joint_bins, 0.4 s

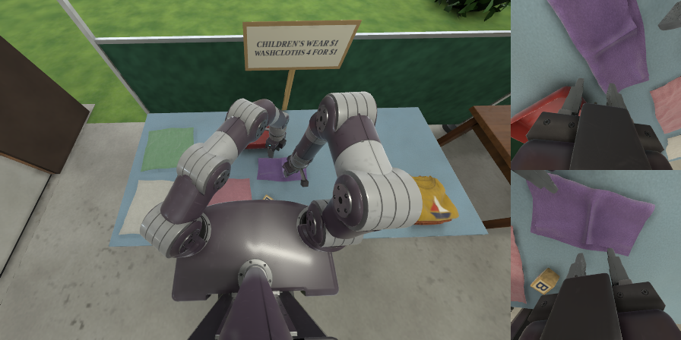R joints -2 4 73 95 32 0 -54, 336 -180 86, 14 0 -99, 39 -92 5, 42. L joints -36 63 14 63 3 43 -96, 455 -111 77, -6 0 -100, -76 64 4, 45. Torso joints 747. Base. Camera 2 -3 841, 42 -1 -91, -3 -100 0

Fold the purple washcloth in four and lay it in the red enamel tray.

118 117 152 114 144 126 146 115 123 138 123 116 129 137 75 122 128 128 128 128
